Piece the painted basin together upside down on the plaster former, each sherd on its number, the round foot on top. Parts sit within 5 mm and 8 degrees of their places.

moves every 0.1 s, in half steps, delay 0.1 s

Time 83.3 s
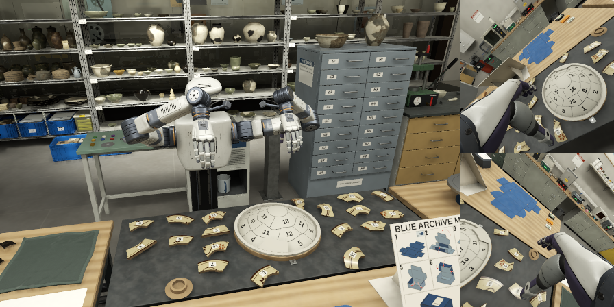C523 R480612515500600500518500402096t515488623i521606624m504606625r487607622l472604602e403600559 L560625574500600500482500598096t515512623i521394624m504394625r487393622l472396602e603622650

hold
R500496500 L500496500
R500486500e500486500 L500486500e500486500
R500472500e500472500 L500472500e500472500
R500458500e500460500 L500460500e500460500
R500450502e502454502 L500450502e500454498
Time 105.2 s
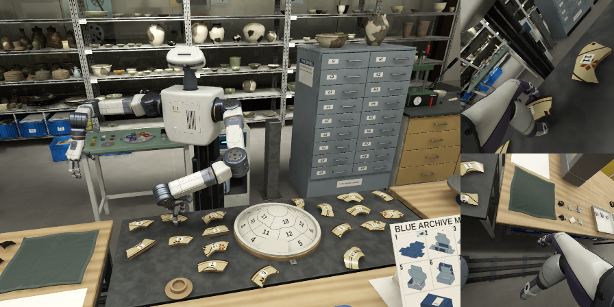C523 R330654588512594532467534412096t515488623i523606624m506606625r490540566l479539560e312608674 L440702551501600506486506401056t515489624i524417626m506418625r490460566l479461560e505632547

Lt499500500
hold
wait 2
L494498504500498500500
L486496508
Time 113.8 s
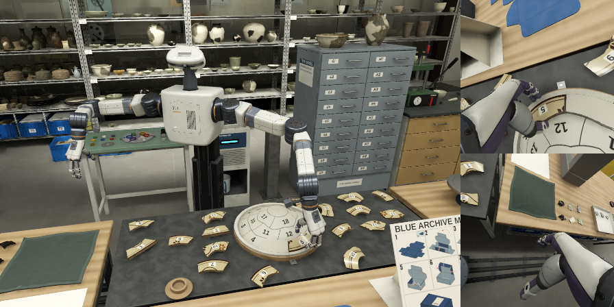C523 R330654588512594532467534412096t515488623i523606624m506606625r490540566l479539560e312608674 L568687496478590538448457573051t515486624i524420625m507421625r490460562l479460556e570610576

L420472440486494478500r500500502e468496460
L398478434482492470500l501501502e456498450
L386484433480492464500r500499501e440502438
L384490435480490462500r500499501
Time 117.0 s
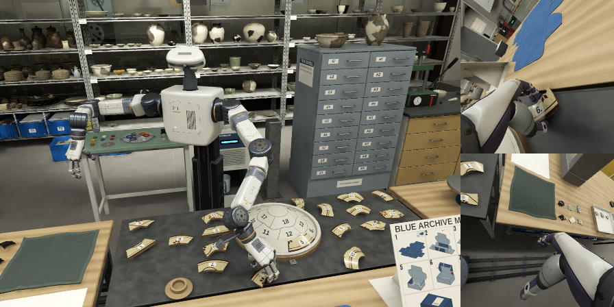C523 R330654588512594532467534412096t515488623i523606624m506606625r490540566l479539560e312608674 L527702466517598514430502572051t515486624i524420625m507420625r490460566l479461560e531623549

hold
Lt500495500i500505500m500505500
Lt500496500i500505500m500505500
Lt500496500i500505500m500505500
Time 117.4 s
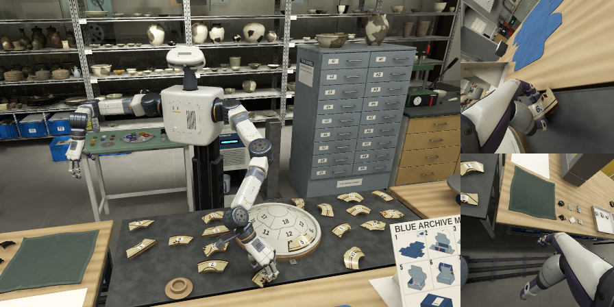C523 R330654588512594532467534412096t515488623i523606624m506606625r490540566l479539560e312608674 L527702466517598514430502572041t515482624i524425625m507426625r490460566l479461560e531623549

Lt500501500i499500500m500501500
Lt500495499i499501499m499501499l500500499
Lt501490499i499503500m499503499r500500497l500500498
Lt501487498i500505499m500505498l501500497
Lt501489498r500500497
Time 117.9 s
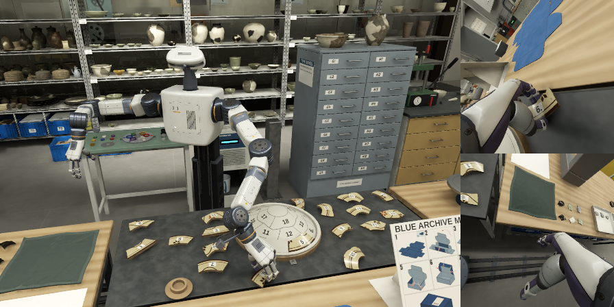C523 R330654588512594532467534412096t515488623i523606624m506606625r490540566l479539560e312608674 L527702466517598514430502572039t515481624i523426625m506427625r490460565l479461559e531623549

L502486500t500489498i500507499m500507498r500500497l501499497
L502460500r500500497
L502436506512508508500r500500497l500500498
L502426516534524520500r500500497l500500498
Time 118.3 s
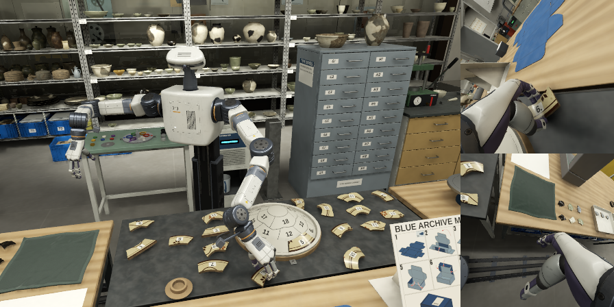C523 R330654588512594532467534412096t515488623i523606624m506606625r490540566l479539560e312608674 L527699466517598514430502572038t515480624i524427625m507428625r490460561l479460555e532622549

L504432528550542532500
L504446536556558540500m499506499r500499498l500499498
L504460538550570548500
L504466540542576552500
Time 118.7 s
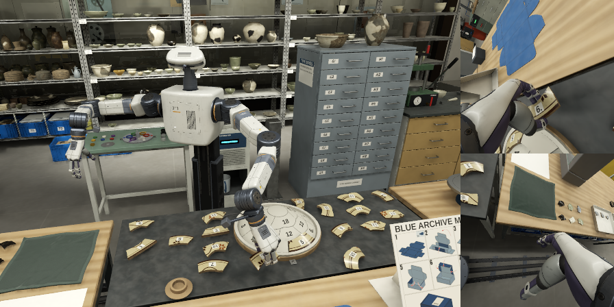C523 R330654588512594532467534412096t515488623i523606624m506606625r490540566l479539560e312608674 L527685472506591540454467582038t515481624i524427625m506428625r491460558l479460553e539615550

L504470540534580556500r499499499l500499499
L504474538526580558500
L502478538514580562500
L500478540504580566500t501488498m500506498r500499499
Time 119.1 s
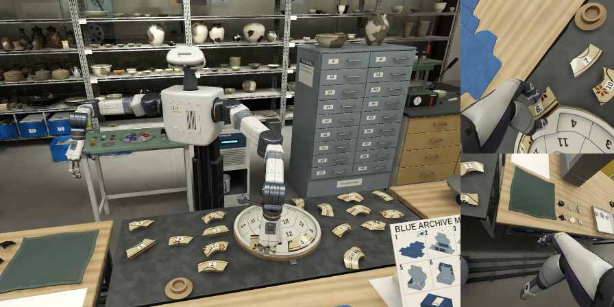C523 R330654588512594532467534412096t515488623i523606624m506606625r490540566l479539560e312608674 L528678481501579561519440578038t515480624i524427625m506428625r490459557l478459552e538615550

L502476544490576566500
L502474546474572566500
L510474548460566562500e586518552
L510474550448562560500e596518564
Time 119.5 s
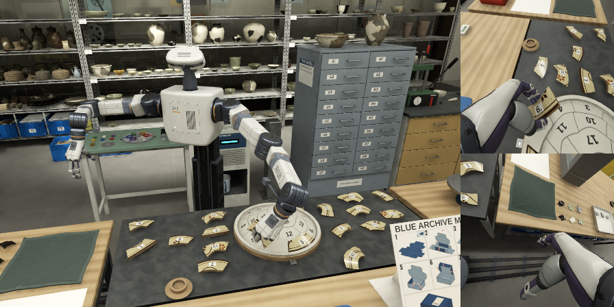C523 R330654588512594532467534412096t515488623i523606624m506606625r490540566l479539560e312608674 L527673489496582557578467553038t515480624i524427625m506428625r490458556l478458551e540618552

L508474552440558556500e594516576
L506474552432552552500e590514582
L506476554430546546500e584502584
L508478552434538540500e572490580
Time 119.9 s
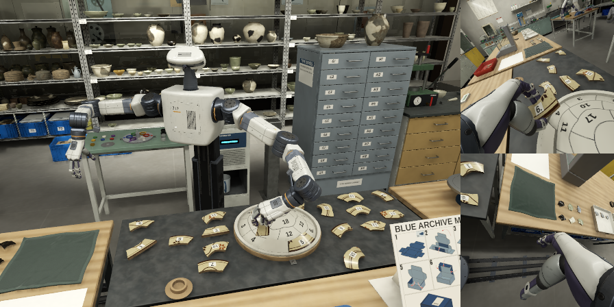C523 R330654588512594532467534412096t515488623i523606624m506606625r490540566l479539560e312608674 L529669498478594525597518517038t515481624i524427625m506428625r490458556l478458551e559621566

L506482548446530532500
L504490540458522522500
L502496526474514514500
L500500512488506506500
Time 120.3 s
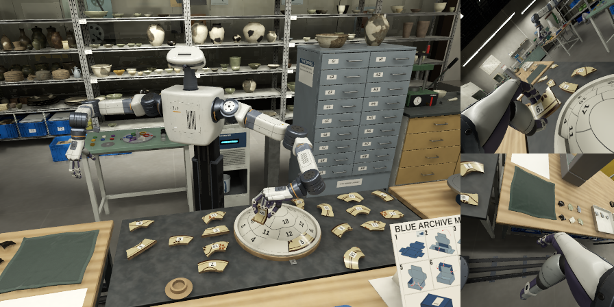C523 R330654588512594532467534412096t515488623i523606624m506606625r490540566l479539560e312608674 L529665506458591494590541483038t515481624i524427625m506428625r490458556l478458551e572618580

hold
hold
hold
B499501500
B496506500
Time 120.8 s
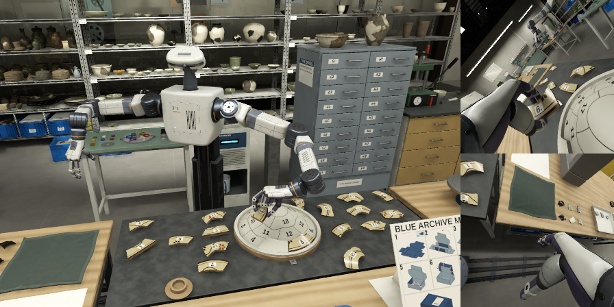C523 R330654588512594532467534412096t515488623i523606624m506606625r490540566l479539560e312608674 L529664507455589490588542479038t515481624i524427625m506428625r490458556l478458551e573617582

B491516500
B484529501
L508502500500500502500 B476540501
B471548502
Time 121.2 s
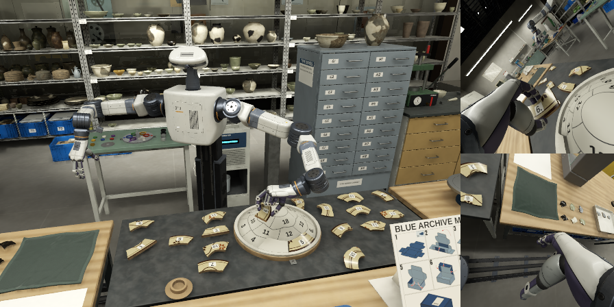C523 R335655589512594532468535412096t515488623i523606624m506606625r490540566l479539560e319608675 L535664509456589491589541479038t515481624i524427625m506428625r490458556l478458551e580617583

B469554502
B467556502
B468554501
B471550501
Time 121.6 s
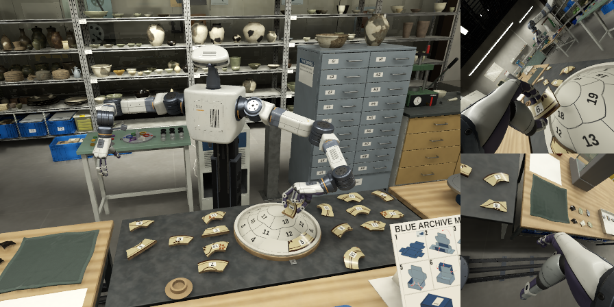C523 R362654593511594532468534412096t515488623i523606624m506606625r490540566l479539560e344608679 L562665514455589490588542480038t515481624i524427625m506428625r490458556l478458551e605617588

B475543501
B479535501
B486524501
B493512500
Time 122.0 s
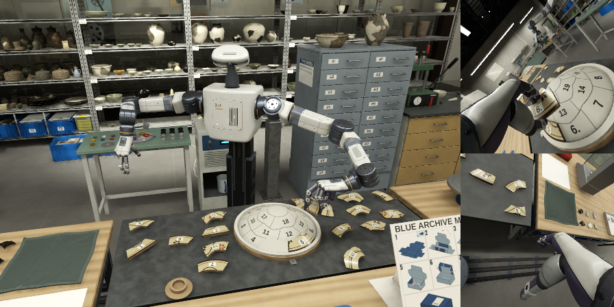C523 R384654597511594532468534412096t515488623i523606624m506606625r490540566l479539560e365608683 L584665518455589490588543480038t515481624i524427625m506428625r490458556l478458551e627617593

hold
hold
hold
hold
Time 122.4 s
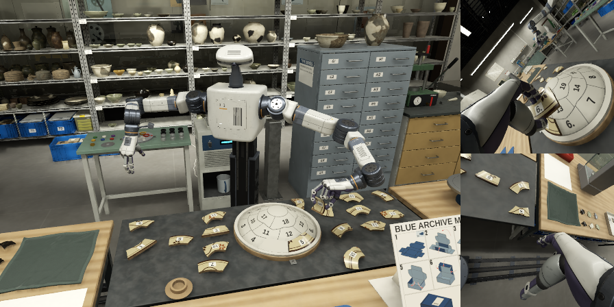C523 R387654597511594532468534412096t515488623i523606624m506606625r490540566l479539560e368608684 L587665519455589490588542480038t515481624i524427625m506428625r490458556l478458551e630617593

hold
hold
hold
L498498500
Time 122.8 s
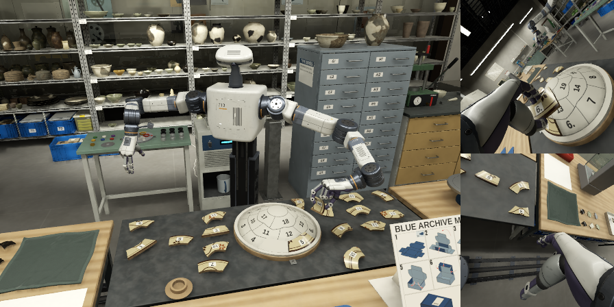C523 R387654597511594532468534412096t515488623i523606624m506606625r490540566l479539560e368608684 L587665519455589490588542480038t515481624i524427625m506428625r490458556l478458551e630617593

hold
hold
L502514502
L500528502
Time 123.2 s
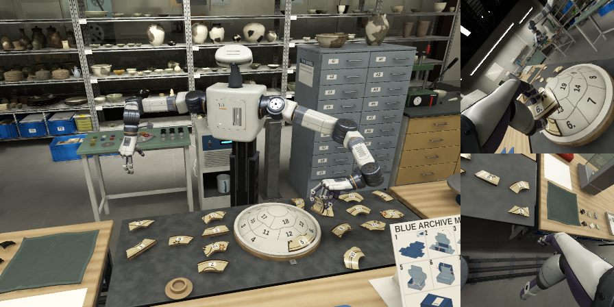C523 R387654597511594532468534412096t515488623i523606624m506606625r490540566l479539560e368608684 L587664519455589490588542480038t515481624i524427625m506428625r490458556l478458551e630617593

L498538502
L496542500
L498550502
L498554502
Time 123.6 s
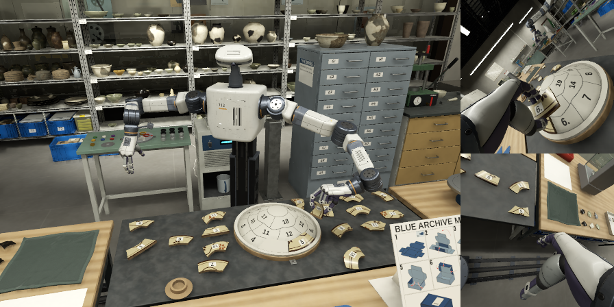C523 R387654597511594532468534412096t515488623i523606624m506606625r490540566l479539560e368608684 L587671519455589490588542480038t515481624i524427625m506428625r490458556l478458551e629620593

L498556504
L496550502
L496544504
L494540504
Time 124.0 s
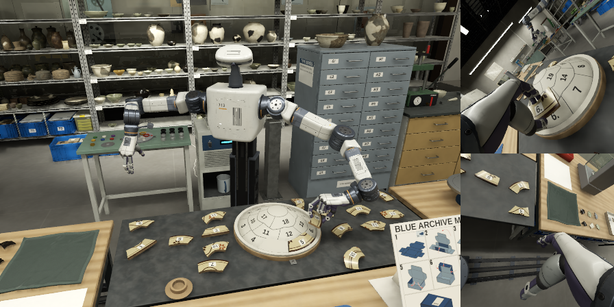C523 R387654597511594532468534412096t515488623i523606624m506606625r490540566l479539560e368608684 L586682520455589490588543480038t515481624i524427625m506428625r490458556l478458551e627626592

R500500502 L492534506
L488526504
L488520504
L490514502
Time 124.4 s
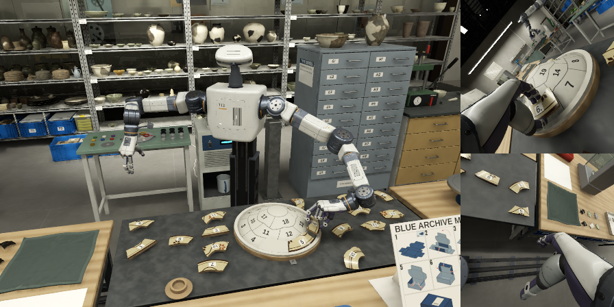C523 R387654598511594532468534412096t515488623i523606624m506606625r490540566l479539560e368607684 L585690521455589490588542480038t515481624i524427625m506428625r490458556l478458551e625629591

L494508498500502500500
L496502494500504500500
L496500492500506500500
L496500492500506500500
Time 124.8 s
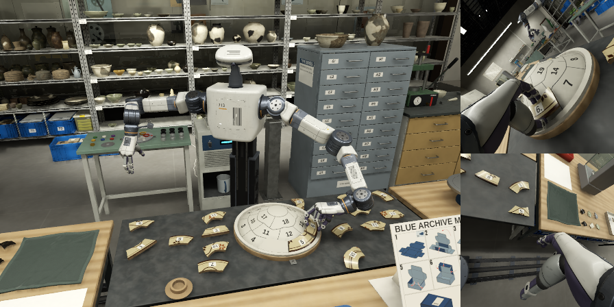C523 R387654598511594532468534412096t515488623i523606624m506606625r490540566l479539560e368607684 L583692520455589491588543479038t515481624i524427625m506428625r490458556l478458551e623631590

hold
L500500500
hold
hold
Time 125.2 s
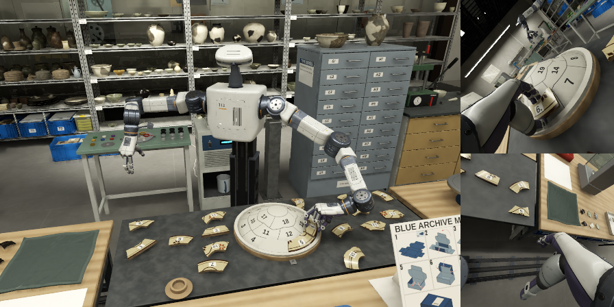C523 R387654598511594532468534412096t515488623i523606624m506606625r490540566l479539560e368607684 L583692519455589492587543476038t515481624i524427625m506428625r490458556l478458551e622632589

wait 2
Lt500494499i500503499m500503499
Lt500499500i500501500m500501500
Lt500502500i500498500m500498500
Lt500503500i500496500m500496500
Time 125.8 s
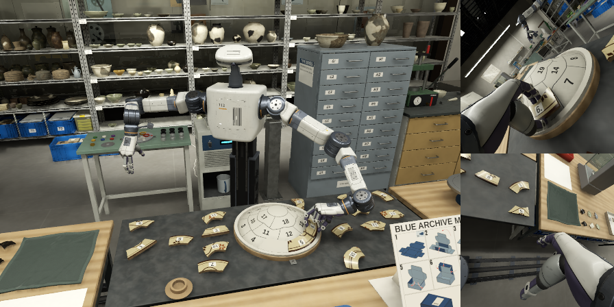C523 R387654598511594532468534412096t515488623i523606624m506606625r490540566l479539560e368607684 L583692519455589492587543476040t515482624i524426625m507428625r490458556l478458551e622632589

hold
Lm500497500r500500501
L502498500
L504496498
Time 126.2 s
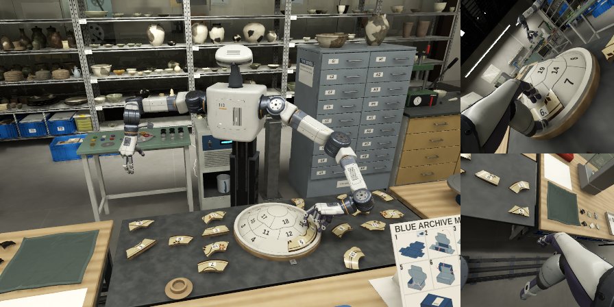C523 R387654598511594532468534412096t515488623i523606624m506606625r490540566l479539560e368607684 L583692519455589492587543476046t515484624i524423625m507424625r490458557l478458551e622632589

L506492498t500499500r500501502l500501501
L508488498t500499500r500501504l500501504
L514478496l500501503
L526464492500504498500l501501505e502478490
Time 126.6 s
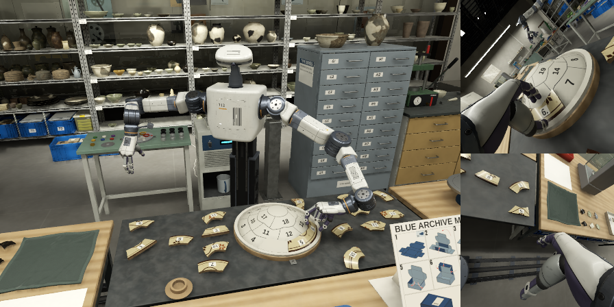C523 R387654598511594532468534412096t515488623i523606624m506606625r490540566l479539560e368607684 L584690519455589492587543476045t515484624i524423625m507423625r490459560l478460554e622631589

L542458498500518488500r500500502
L556462508500538474500r500500502l501501504
L562472520500556460500r500500502l500500502
L566478526496568452500r500500502
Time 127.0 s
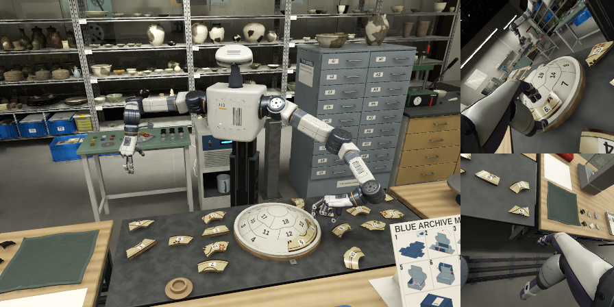C523 R387654598511594532468534412096t515488623i523606624m506606625r490540566l479539560e368608684 L594682520465593499586532461045t515483624i524423625m507423625r490459563l479461558e621626585

L564486530492568452500r500500502l500500501
L560492532490562456500r500500502
L552502528488550466500
L538514520490534478500r500501501
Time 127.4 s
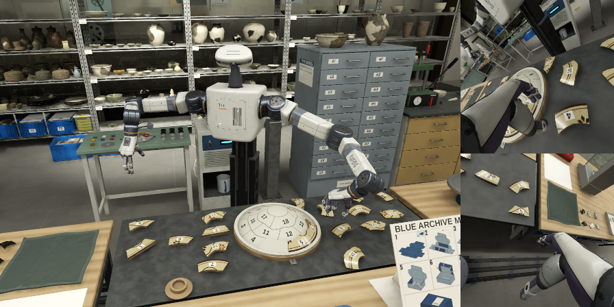C523 R387654598511594532468534412096t515488623i523606624m506606625r490540566l479539560e368608684 L608680526496600501566503425045t515483624i524423625m507423625r490459565l479461560e621620582

L524518512494520488500
hold
L502504500
hold
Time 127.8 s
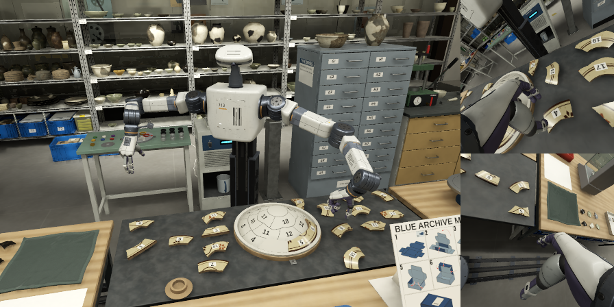C523 R387654598511594532468534412096t515488623i523606624m506606625r490540566l479539560e368607684 L612683528504600497555495417045t515483624i524423625m507423625r490460566l479461560e623619584

hold
L506522504t500503500i500497500m500497500
L512544508
L514560508
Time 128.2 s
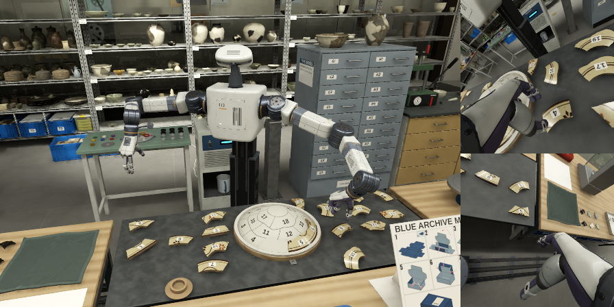C523 R387654598511594532468534412096t515488623i523606624m506606625r490540566l479539560e368607684 L613685528504600497556496417048t515485624i524421625m507421625r490460566l479461560e623619584

L512562506
L506556502e486516490
L504546500
L500532498
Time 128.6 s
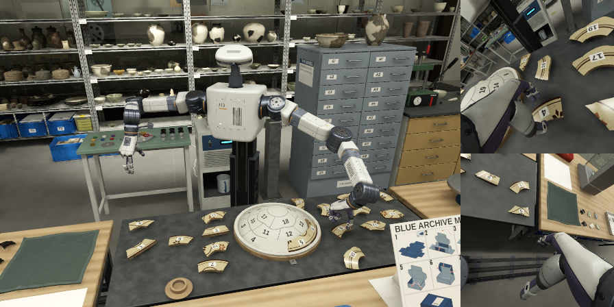C523 R387654598511594532468534412096t515488623i523606624m506606625r490540566l479539560e368607684 L615697529504600497556496417051t515486624i524420625m507420625r490460566l479461560e621624583

L500524500
L500512500
hold
L500500500
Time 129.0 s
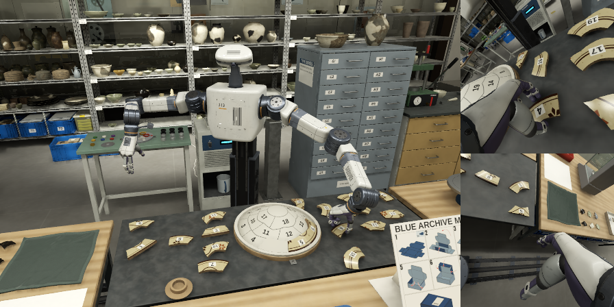C523 R387654598511594532468534412096t515488623i523606624m506606625r490540566l479539560e368607684 L615702529504600497556496417051t515486624i524420625m507420625r490460566l479461560e619626582

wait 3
Lt500494500i500505500m500505500
hold
Li500505500m500505500
Lt500502500i500505500m500505500
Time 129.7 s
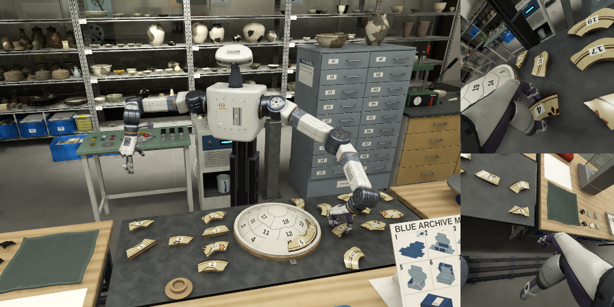C523 R387654598511594532468534412096t515488623i523606624m506606625r490540566l479539560e368607684 L615701529504600497556496417042t515482624i524424625m507424625r490460566l479461560e619626582

Li500505500m500501500
Lt501496500i499500500m500501500
Lt501488499i499500500m500503499r500500498l500500498
Lt501485497i499502499m500505498r500500497l501500497
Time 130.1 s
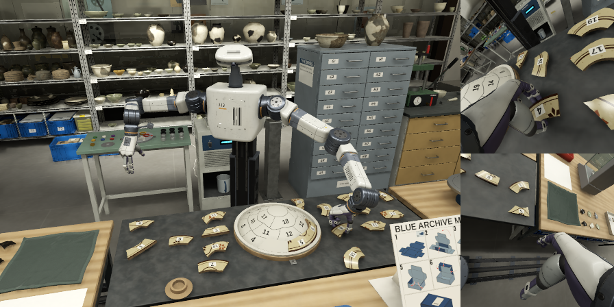C523 R387654598511594532468534412096t515488623i523606624m506606625r490540566l479539560e368607684 L615701529504600497556496417041t515483624i524426625m507426626r490460566l479461560e619626582

L500496500t501488498i500504499r500500497
L500474500t500489498i500507499m499507498r500500497l501499497
L498446500500498500500m499508498r500500497
L486420496500490498500r500500497l500500498
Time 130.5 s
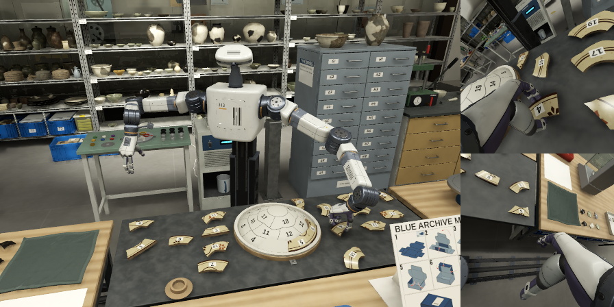C523 R387654598511594532468534412096t515488623i523606624m506606625r490540566l479539560e368607684 L615698529504600497556496417039t515480624i524426625m506426625r490460562l479460556e620625583

L470404492498480498500r500500497l500500498
L444396484494468496500
L420400480492458494500t501488498i500505499r500499498l500499498
L396420474492450492500
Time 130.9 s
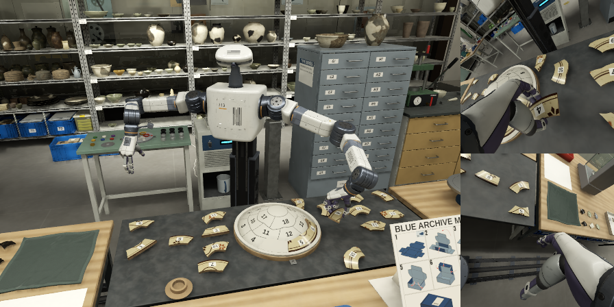C523 R387654598511594532468534412096t515488623i523606624m506606625r490540566l479539560e368607684 L607679527507600495569492428039t515481624i524427625m506427625r491460559l479460553e625618586

L382438469492444492500e498486492
L370458463494438490500t500488498i499505499m500506498r499499499l500499499e486496480
L368474463494436488500
L362486461496432486500
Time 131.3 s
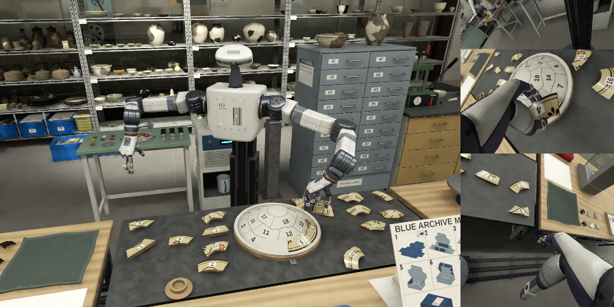C523 R387654598511594532468534412096t515488623i523606624m506606625r490540566l479539560e368607684 L583667520516598495590483461039t515481624i524426625m506427625r490459557l478459552e625615585

L362494461496432486500r500499499l500500499
L362500461496432486500
L362506459498432486500
L364512459500434486500
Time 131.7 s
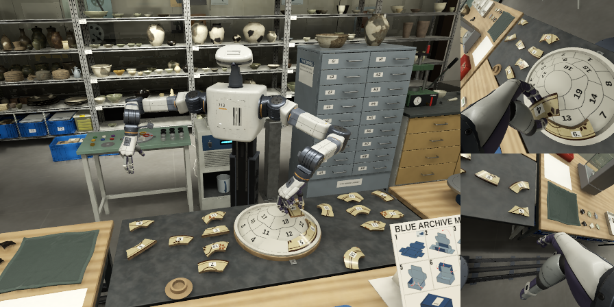C523 R387654598511594532468534412096t515488623i523606624m506606625r490540566l479539560e368608684 L555666513528596503596472507039t514481624i523426625m506426625r490458556l478458551e615619576

L366522459502438486500e398514434
L372534461504444488500e392512440
L378548463504448490500
L398558468502458492500
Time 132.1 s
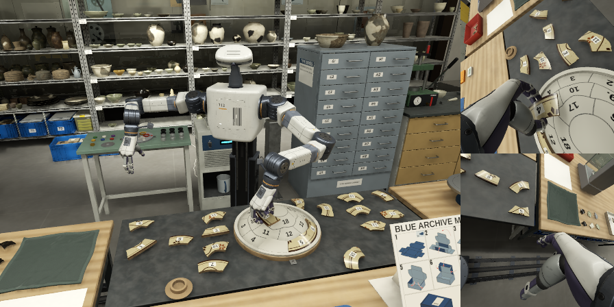C523 R387654598511594532468534412096t515488623i523606624m506606625r490540566l479539560e368608684 L529671505532593518582464544039t514481624i523426625m506426625r490458556l478458551e595622563

L422562478502468492500
L458560492502480494500
L486550502500488498500
L502530504500494500500
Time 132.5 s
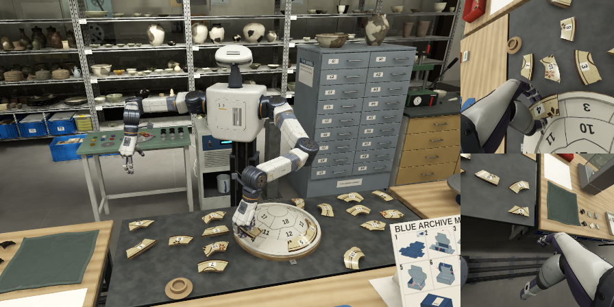C523 R387654598511594532468534412096t515488623i523606624m506606625r490540566l479539560e368608684 L515682502532591526570459559039t514481624i523426625m506426625r490458556l478458551e578626558

hold
L500502502
hold
hold
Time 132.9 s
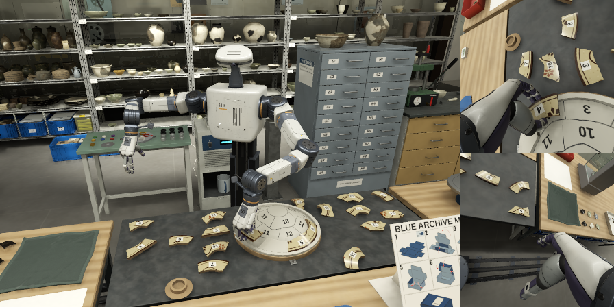C523 R387654598511594532468534412096t515488623i523606624m506606625r490540566l479539560e368608684 L515685503531591526569459560039t514481624i523426625m506426625r490458556l478458551e578628559

L508512506500498498500
L514522512502496496500
L518528514
L514526512502498498500
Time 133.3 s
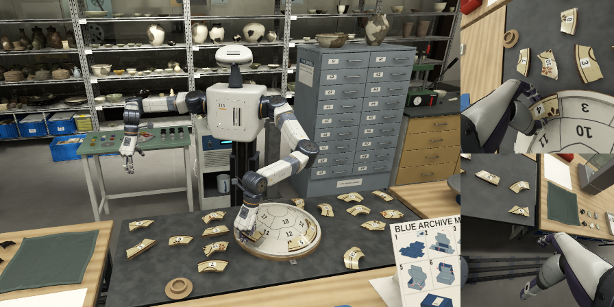C523 R387654598511594532468534412096t515488623i523606624m506606625r490540566l479539560e368608684 L517688504532591528567458561039t514481624i523426625m506426625r490458556l478458551e579629559

L512522510
L508516508
L508508502500498500500
L506506498500496500500
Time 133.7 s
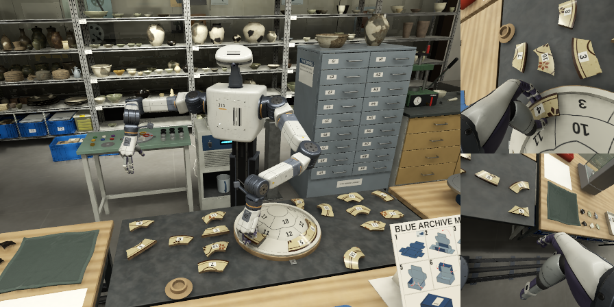C523 R387654598511594532468534412096t515488623i523606624m506606625r490540566l479539560e368608684 L519692506532590528567457561039t514481624i523426625m506426625r490458556l478458551e581631560

L504502496500496500500
hold
hold
hold
Lt500494499i500503499m500503499
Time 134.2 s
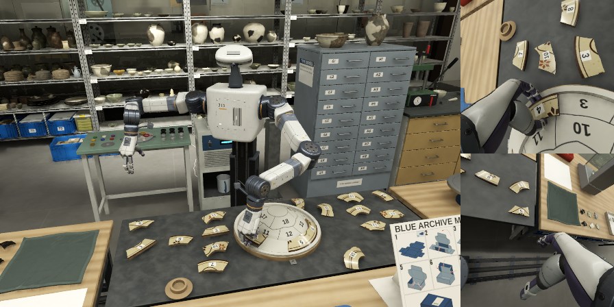C523 R387654598511594532468534412096t515488623i523606624m506606625r490540566l479539560e368608684 L520692506532590529565457562039t514481624i523426625m506426625r490458556l478458551e581631561

Lt499500500i500501500m500501500
Lt500502500i500498500m500498500
Lt500503500i500496500m500497500
Li500497500m500497500
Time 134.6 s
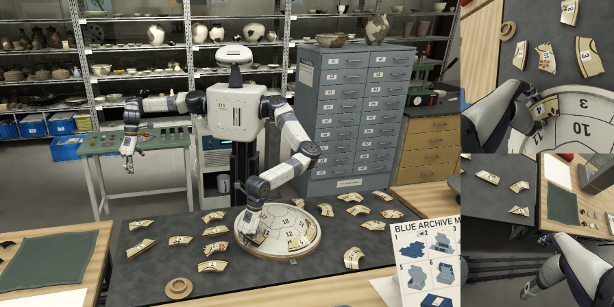C523 R387654598511594532468534412096t515488623i523606624m506606625r490540566l479539560e368608684 L520692506532590529565457562043t514483624i524425625m506425625r490458556l478458551e581631561

Lr500501502l500501501
L500498500t501501500r500500504l500501504
L498496498r500501503l500501503
L496492496r500501506l501501505
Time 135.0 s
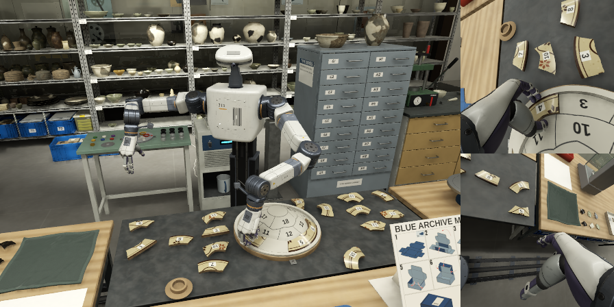C523 R387654598511594532468534412096t515488623i523606624m506606625r490540566l479539560e368608684 L519692506532590529565457562047t514484624i524423625m506423625r490458559l478460553e581631561

L494488494
L488478492500498500500i500499500r500501504l500500503
L478466490r500500502l500500502
L464458500494484504500r500500502
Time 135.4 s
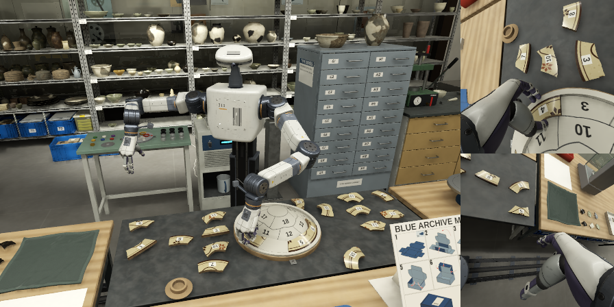C523 R387654598511594532468534412096t515488623i523606624m506606625r490540566l479539560e368608684 L518689504531590529565457563047t515484624i524422625m506423625r490460564l478460558e579630560

L446462522488462510500e508492500
L436470544480440514500l501500501
L432478558474424516500
L434486564468418514500
